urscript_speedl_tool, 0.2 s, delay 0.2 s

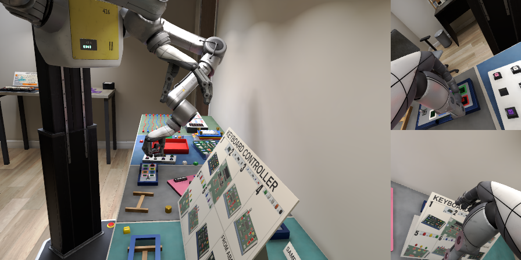R -21 124 729, 6 100 -1, 99 -6 -16, 104, tips 9 -10 133, 25 112 135, 7 113 135, -11 113 131. L -150 427 1018, -8 100 -2, 95 8 29, 0, tips 18 -42 121, 20 -60 123, 7 -48 72, -11 -45 65. Base. Camera 480, 2 28 96, 100 -6 0

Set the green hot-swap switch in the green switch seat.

speedl(in_tool([-0.002, 0.000, 0.001, 0.00, 0.00, 0.00]), a=5) # right
rq_move(0) # right
set_thumb([0.000, 0.000, 0.000]) # right
set_index([0.000, 0.000, 0.000]) # right
set_middle([0.000, 0.000, 0.000]) # right
set_ring([0.000, 0.000, 0.000]) # right
speedl(in_tool([0.063, 0.096, -0.027, 0.01, -0.05, -1.19]), a=5) # left
rq_move(255) # left
set_thumb([0.000, 0.000, 0.000]) # left
set_index([0.000, 0.000, 0.000]) # left
set_middle([0.000, 0.007, 0.011]) # left
set_ring([0.000, 0.000, 0.005]) # left
set_base([0.000, 0.000, 0.00])
